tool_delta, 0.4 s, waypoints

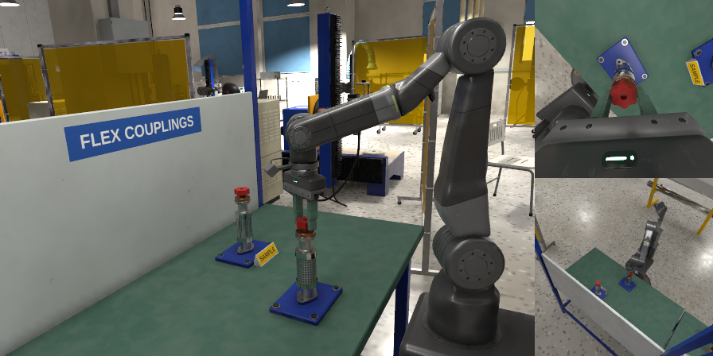R 75 360 926, 0 100 0, -51 0 86, 44. Base. Camera 580, -1 26 97, 100 5 0

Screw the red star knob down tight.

R501500500500500551512 B500500500
